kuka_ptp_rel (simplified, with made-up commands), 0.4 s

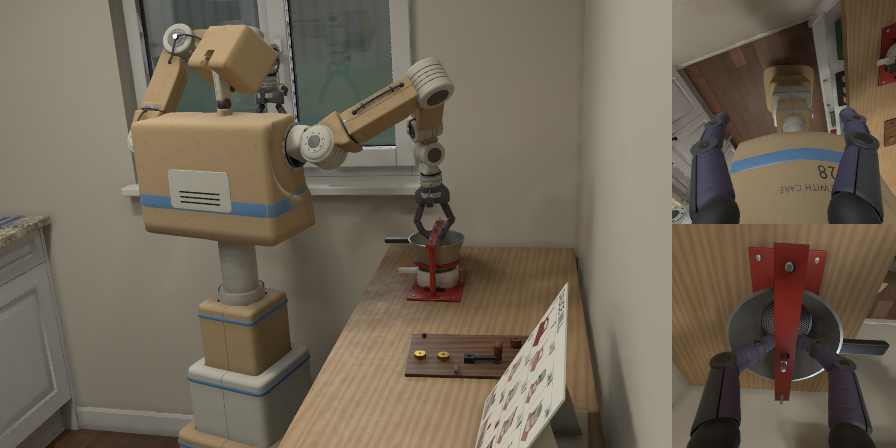R joints -27 126 1 124 -43 5 34, 309 -447 161, 12 1 -99, -25 97 -3, 20, tips 0 -17 145, 0 20 146. L joints 151 -2 -103 92 -71 60 -83, 281 38 422, 0 0 -100, 0 -100 0, 126, tips 0 75 146, 0 -74 147. Torso joints 559. Base. Camera -1490 -1182 783, 83 48 -29, 48 -87 -7

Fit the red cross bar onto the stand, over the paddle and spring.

R: PTP_REL {A1 -0.41, A2 0.01, A3 0.18, A4 -0.19, A5 0.13, A6 -0.09, A7 -0.02}
R: GRIP(26.8)
R: SET_thumb({thumb_x 0.0, thumb_y -24.0, thumb_z 9.8})
R: SET_index({index_x 0.0, index_y 34.3, index_z 14.8})
